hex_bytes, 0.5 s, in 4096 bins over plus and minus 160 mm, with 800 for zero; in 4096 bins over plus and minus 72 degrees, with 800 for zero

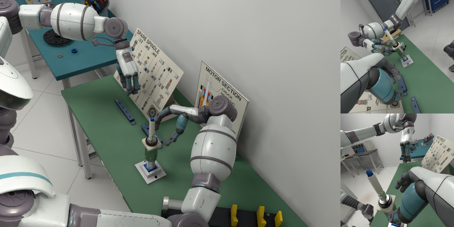R 31 938 840, -60 71 -38, -54 0 84, 72, tips 22 12 154, 34 104 155, 9 104 155. L -121 923 1076, 0 100 -1, -57 1 82, 29, tips 21 -34 154, 34 -82 154, 9 -83 154. Base. Camera 1143, 5 70 71, 100 -7 0

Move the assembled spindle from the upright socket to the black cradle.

7FA8038B0800800800643800800800800800800800800800800800800800800800C20800800800800800800800800800800800800
